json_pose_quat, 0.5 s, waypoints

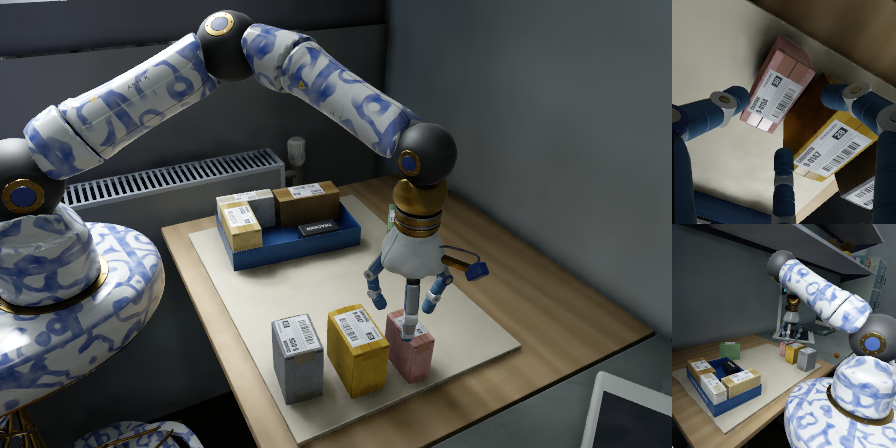R 450 -364 122, 0 0 -100, -98 21 0, 63, tips 0 -38 147, 35 20 147, -35 20 146. Base. Camera 6 -757 636, 53 66 -53, 79 -61 2
{"arm": {"position": [0.450, -0.364, 0.122], "rotation": [0.002, -0.628, 0.778, 0.002], "gripper": 0.063, "thumb": [0.000, -0.038, 0.147], "index": [0.035, 0.020, 0.147], "middle": [-0.035, 0.020, 0.146]}, "base": [0.000, 0.000, 0.000]}

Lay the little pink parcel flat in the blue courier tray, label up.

{"arm": {"position": [0.451, -0.364, 0.103], "rotation": [0.000, -0.628, 0.778, -0.004], "gripper": 0.061, "middle": [-0.034, 0.020, 0.146]}}
